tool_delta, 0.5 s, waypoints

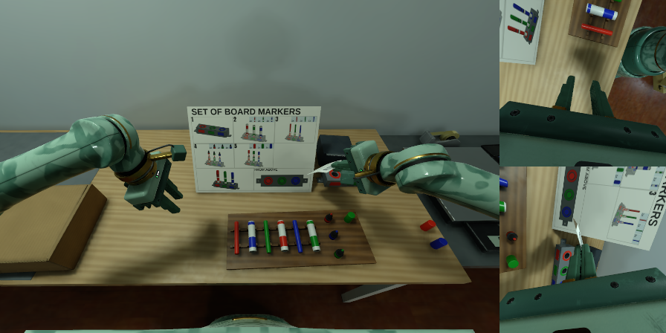R 235 411 343, -25 72 64, -41 -68 61, 0. L -179 423 242, 26 97 1, 4 0 -100, 28. Base. Head 0 50. Camera 624, 0 77 64, 100 0 0

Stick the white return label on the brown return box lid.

R622523500495559464499 L500500500
